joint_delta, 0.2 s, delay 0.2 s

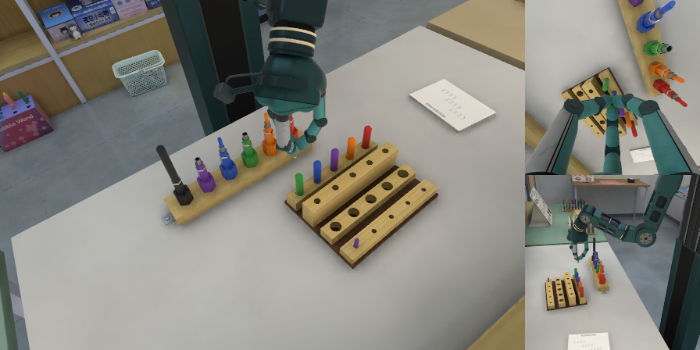R joints 20 8 107 -23 -82 -145, 434 -172 147, 1 0 -100, -53 85 0, 1, tips 0 -10 152, 7 4 151, -7 4 152. Torso joints 817. Camera 746 -411 546, -56 31 -77, 59 80 -11

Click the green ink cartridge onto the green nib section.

R600401648558482397505t500516491i481489486m521488485
